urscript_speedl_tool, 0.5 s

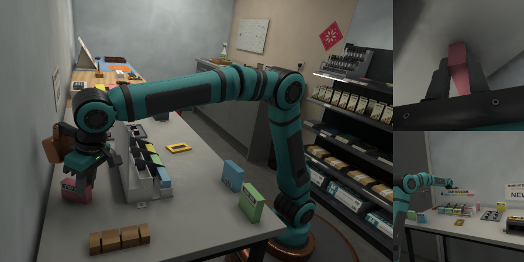R -246 409 535, -16 99 5, -27 0 -96, 23. Base. Camera 453, 4 38 93, 99 -11 0

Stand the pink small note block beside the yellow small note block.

speedl(in_tool([-0.007, 0.000, -0.046, -0.01, 0.00, 0.00]), a=5)
rq_move(212)
set_base([0.000, 0.000, 0.000])
